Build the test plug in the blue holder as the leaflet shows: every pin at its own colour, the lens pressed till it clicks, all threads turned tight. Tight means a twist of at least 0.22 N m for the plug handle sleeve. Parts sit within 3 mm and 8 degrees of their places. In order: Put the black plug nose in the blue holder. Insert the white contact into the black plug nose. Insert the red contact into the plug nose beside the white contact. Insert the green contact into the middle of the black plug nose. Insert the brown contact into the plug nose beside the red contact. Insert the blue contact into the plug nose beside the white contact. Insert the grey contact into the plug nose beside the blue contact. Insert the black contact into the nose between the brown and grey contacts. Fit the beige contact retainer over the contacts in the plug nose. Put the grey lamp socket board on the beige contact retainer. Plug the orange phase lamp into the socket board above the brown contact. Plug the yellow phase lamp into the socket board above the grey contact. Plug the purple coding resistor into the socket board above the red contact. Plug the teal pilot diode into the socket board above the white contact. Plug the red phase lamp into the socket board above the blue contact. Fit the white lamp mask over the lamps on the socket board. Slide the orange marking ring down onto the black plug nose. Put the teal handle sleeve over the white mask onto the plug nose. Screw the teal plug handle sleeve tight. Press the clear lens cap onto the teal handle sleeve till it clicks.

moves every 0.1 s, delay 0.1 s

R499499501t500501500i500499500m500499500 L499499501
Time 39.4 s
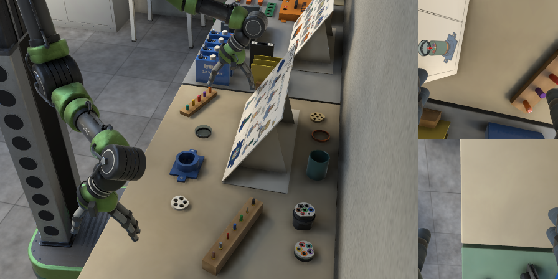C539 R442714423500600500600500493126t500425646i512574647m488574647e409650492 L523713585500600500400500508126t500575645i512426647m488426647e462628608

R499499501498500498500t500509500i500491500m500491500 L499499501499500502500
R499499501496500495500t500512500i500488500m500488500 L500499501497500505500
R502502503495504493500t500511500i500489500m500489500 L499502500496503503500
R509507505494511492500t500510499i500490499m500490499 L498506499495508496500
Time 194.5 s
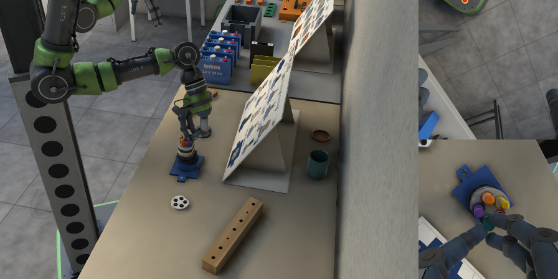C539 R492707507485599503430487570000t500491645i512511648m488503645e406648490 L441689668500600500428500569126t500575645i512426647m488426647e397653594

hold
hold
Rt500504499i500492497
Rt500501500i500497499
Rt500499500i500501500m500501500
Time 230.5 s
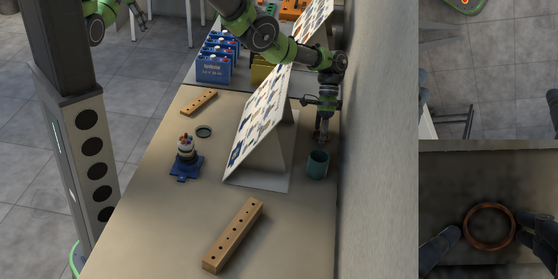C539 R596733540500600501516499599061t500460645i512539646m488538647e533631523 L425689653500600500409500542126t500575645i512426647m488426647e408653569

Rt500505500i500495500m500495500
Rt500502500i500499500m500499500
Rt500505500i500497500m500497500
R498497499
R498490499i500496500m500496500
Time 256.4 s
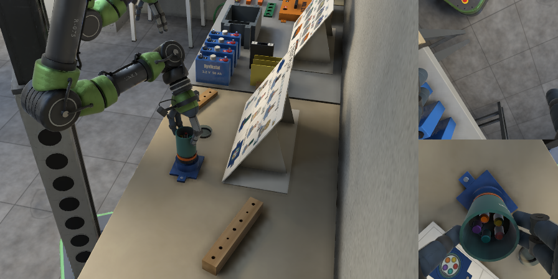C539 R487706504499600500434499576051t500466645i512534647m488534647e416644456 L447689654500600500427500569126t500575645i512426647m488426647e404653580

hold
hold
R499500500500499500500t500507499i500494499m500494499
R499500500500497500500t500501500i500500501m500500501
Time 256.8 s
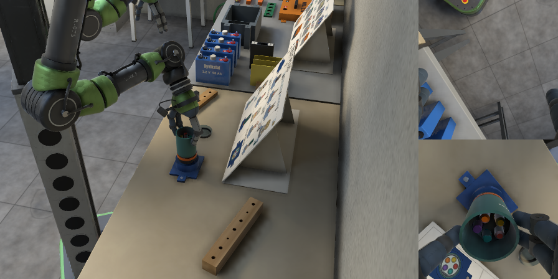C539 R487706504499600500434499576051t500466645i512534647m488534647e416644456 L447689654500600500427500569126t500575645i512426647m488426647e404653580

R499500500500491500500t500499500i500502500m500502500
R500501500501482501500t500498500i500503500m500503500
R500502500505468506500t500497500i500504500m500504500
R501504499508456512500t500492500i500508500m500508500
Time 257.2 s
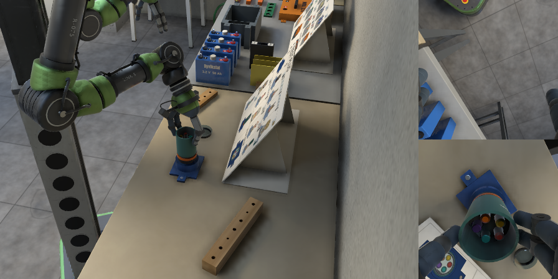C539 R487706504498600501426498567056t500463645i512536647m488536647e415643455 L447689654500600500427500569126t500575645i512426647m488426647e404653580

R502504499509448517500t500487500i500510500m500511500
R504504500508445519500t500488500
R506504501505449520500t500495500
R507505501503455521500
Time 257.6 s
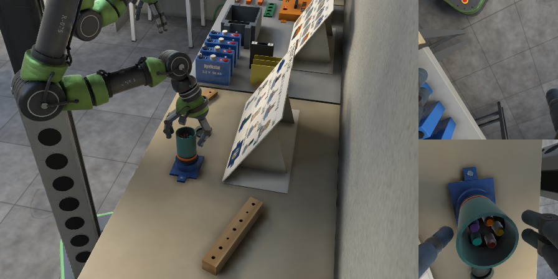C539 R487708505476597503404476517078t500451645i512546647m488546647e407643465 L447689654500600500427500569126t500575645i512426647m488426647e404653580

R506504500501467517500
Rt500501500
hold
hold
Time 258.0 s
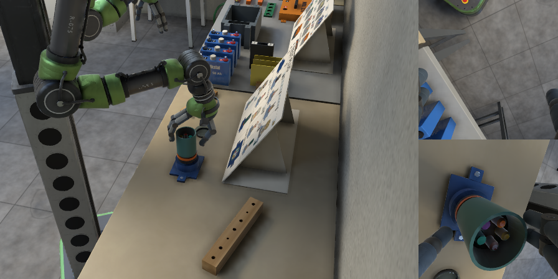C539 R488709505460591493410460484079t500451645i512547647m488547647e414648474 L447689654500600500427500569126t500575645i512426647m488426647e404653580

hold
hold
R499500500t500507500i500494500m500494500
R499500500500501500500t500512500i500489500m500489500
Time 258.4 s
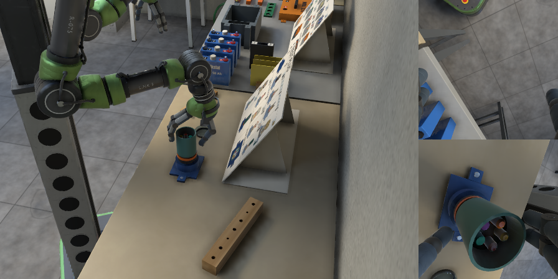C539 R488709504460591493410459483078t500451645i512547647m488547647e414648475 L447689654500600500427500569126t500575645i512426647m488426647e404653580

R499500500500502500500t500512500i500489500m500489500
R499500499500505500500t500501500i500499500m500499500
R499500499500511500500t500504499i500498499m500498499
R499500498500520500500t500510499i500494499m500494499
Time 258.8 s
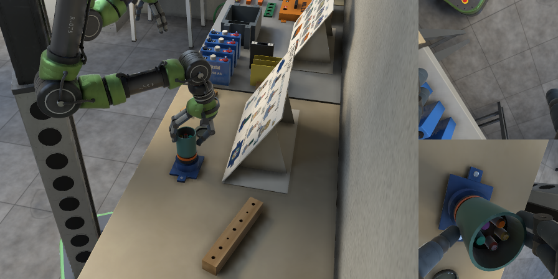C539 R488709504460591494410459486062t500460646i512539647m488539647e414648475 L447689654500600500427500569126t500575645i512426647m488426647e404653580

R499500497500537500500t500514498i500491499m500490499
R499499496500554500500t500512498
R498499496500566500500t500514498i500489499m500489499
R497500496500572500500
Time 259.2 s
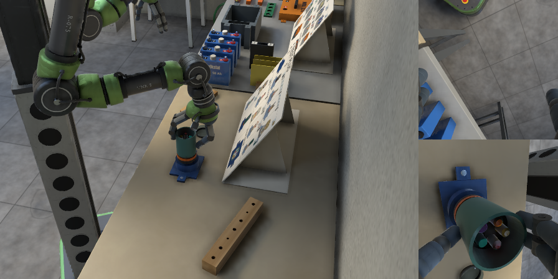C539 R488709504461591512412459525057t500462645i512537647m488537647e412648476 L447689654500600500427500569126t500575645i512426647m488426647e404653580

R496500496500574500500
R495500496500574500500
R495500497500574501500
R495500498500575501500
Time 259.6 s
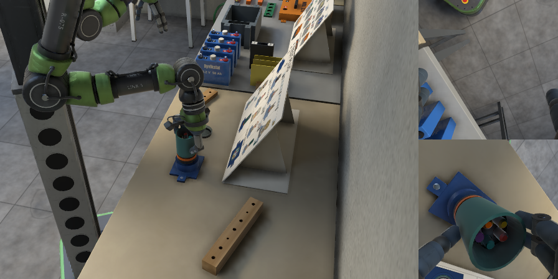C539 R487709504482591537458459581057t500462645i512536647m488536647e407645477 L447689654500600500427500569126t500575645i512426647m488426647e404653580

R494500499500575501500
R494500500500575501500
R494500501500575501500
R495500502500575501500
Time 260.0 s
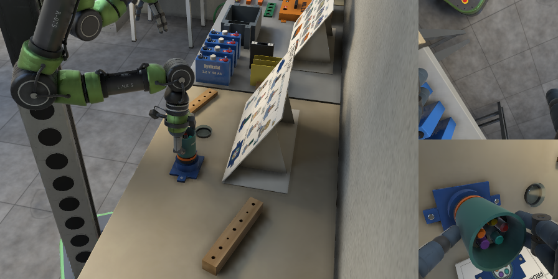C539 R486709504515591538532459585057t500462645i512536647m488536647e402642475 L447689654500600500427500569126t500575645i512426647m488426647e404653580

R496499503500574500500
R497500504500574500500
R497500504501575500500
R498500504501575500500
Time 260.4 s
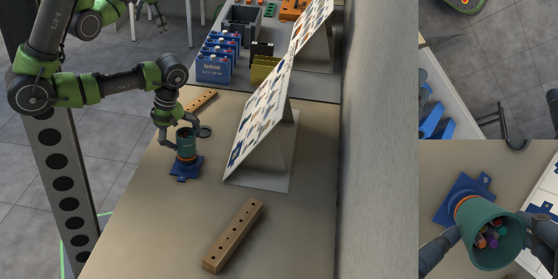C539 R486709504538591514584459534057t500462645i512536647m488536647e401641467 L447689654500600500427500569126t500575645i512426647m488426647e404653580

R499500504501575500500
R500500504501575500500
R501500504501575500500
R502499504501575500500
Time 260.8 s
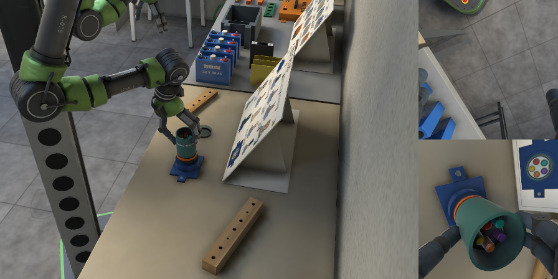C539 R486709505537591481582459461057t500462645i512536647m488536647e407642463 L447689654500600500427500569126t500575645i512426647m488426647e404653580

R502499503501575500500
R503500502501575500500
R503500501500575500500
R504500501500573500500
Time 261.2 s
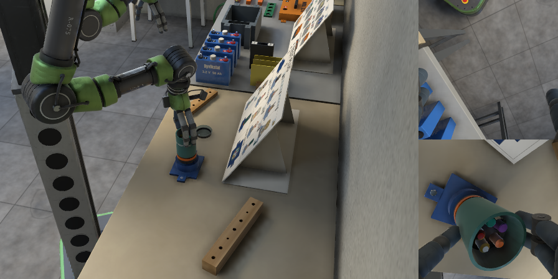C539 R487709505511591461526459412057t500462645i512536647m488536647e412645465 L447689654500600500427500569126t500575645i512426647m488426647e404653580

R503500500500563500500
R503499500500550499500
R501499500500532499500
hold
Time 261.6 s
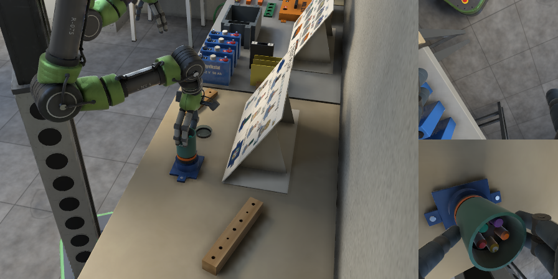C539 R487709505484591463465459416057t500462645i512536647m488536647e415647469 L447689654500600500427500569126t500575645i512426647m488426647e404653580

hold
R499500500500502500500
hold
hold
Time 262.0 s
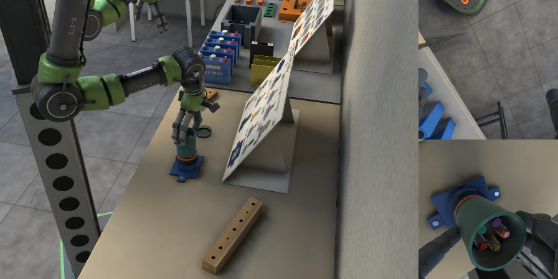C539 R487709505481591464457459419057t500463645i512536647m488536647e415647470 L447689654500600500427500569126t500575645i512426647m488426647e404653580

R499499500500499500500t500507499i500495499m500495499
R499499500500497500500t500499500i500499500m500499500
R499499500500491500500t500498500i500501500m500501500
R498500500500481500500t500497500i500503500m500503500
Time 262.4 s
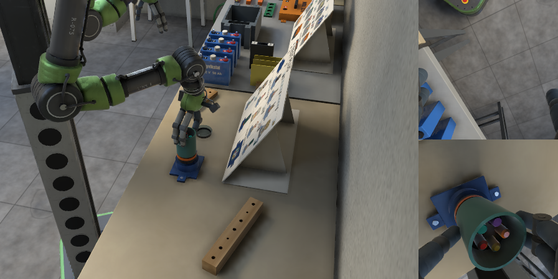C539 R487709505481591464459459419059t500461645i512537647m488537647e415647470 L447689654500600500427500569126t500575645i512426647m488426647e404653580

R497500500500463500500t500497500i500504500m500504500
R496500500500446500500t500493500i500509500m500508500
R495500500500435500500t500492500i500509500m500508500
R494500499500429500500t500494500i500506500
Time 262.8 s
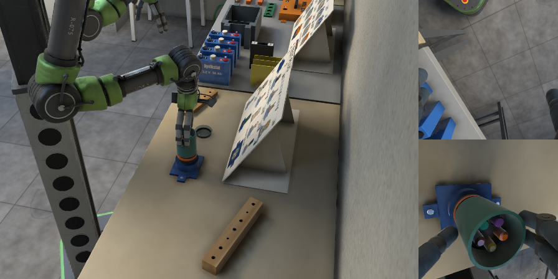C539 R487709505498591459496459409070t500456645i512543647m488543647e414647468 L447689654500600500427500569126t500575645i512426647m488426647e404653580

R495500498500427500500
R495500498500427500500
R497499498500427500500
R497500497500427501500
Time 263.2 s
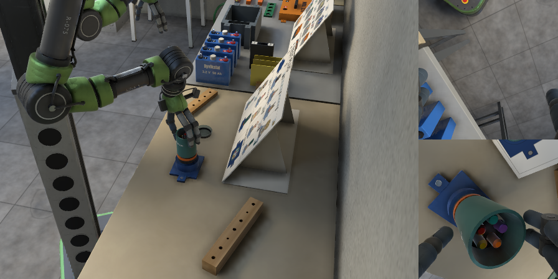C539 R486709505529591470563458434078t500452645i512547647m488547647e410644463 L447689654500600500427500569126t500575645i512426647m488426647e404653580

R497500496500426501500
R498500496500426501500
R499500496500426501500
R499500497500426501500
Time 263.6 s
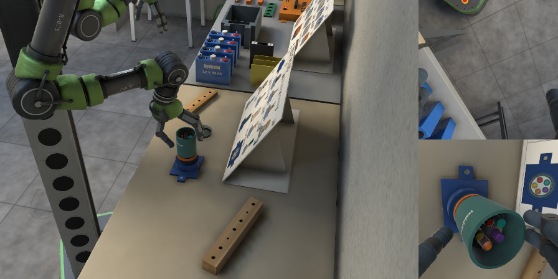C539 R486709504541591500591459501078t500452645i512547647m488547647e404641464 L447689654500600500427500569126t500575645i512426647m488426647e404653580

R500500497500426500500
R501500496500426500500
R502500496499426500500
R502500497499426500500
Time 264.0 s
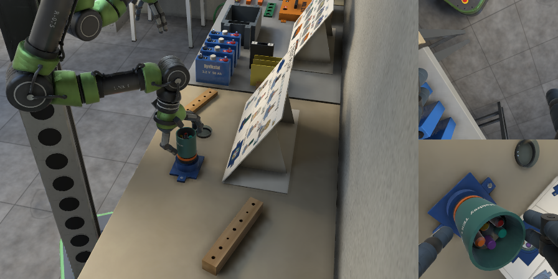C539 R486709504528591531561458567078t500452645i512547647m488547647e400641471 L447689654500600500427500569126t500575645i512426647m488426647e404653580

R503500498499426500500
R503500498499426500500
R504500499499426500500
R503500499499426500500
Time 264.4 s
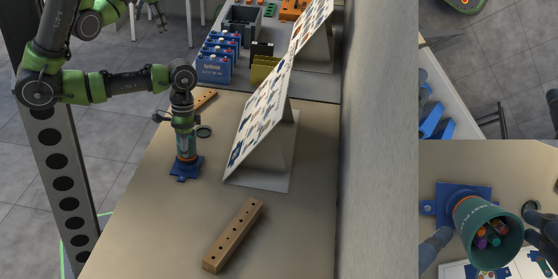C539 R487709504496591542492458590078t500452645i512547647m488547647e403644477 L447689654500600500427500569126t500575645i512426647m488426647e404653580

R503500500499426499500
R503500501499426499500
R502500503499426499500
R502499503500428499500
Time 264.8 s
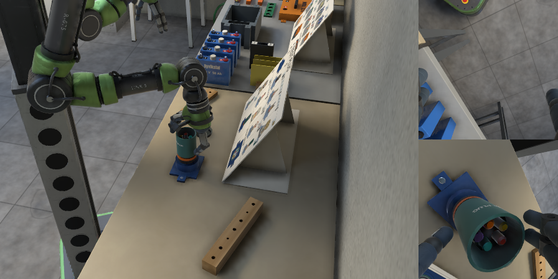C539 R487709504467591525428459555078t500452645i512547647m488547647e409646477 L447689654500600500427500569126t500575645i512426647m488426647e404653580

R502499503500437499500
R501500502500450499500
R500500501500468500500
hold
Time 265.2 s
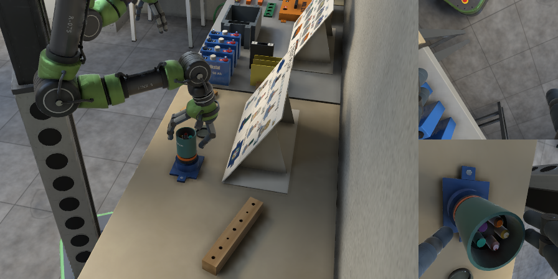C539 R488709504459591499409459498078t500452645i512547647m488547647e413648475 L447689654500600500427500569126t500575645i512426647m488426647e404653580

hold
hold
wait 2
R500500500500501500500t500509500i500492500m500492500
Rt500512500i500489500m500488500
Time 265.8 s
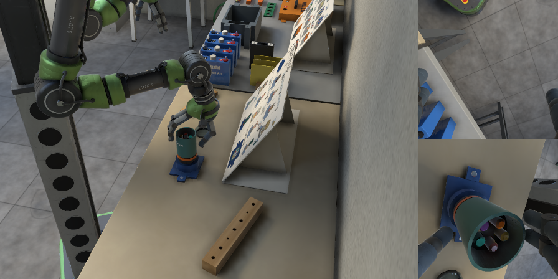C539 R488709504459591495409459490078t500452645i512547647m488547647e414648475 L447689654500600500427500569126t500575645i512426647m488426647e404653580

R500500500500503499500t500512500i500489500m500488500
R499500499500505499500t500502500i500499500m500499500
R499499499500511500500t500505499i500498499m500498499
R499499498500519500500t500510499i500494499m500494499
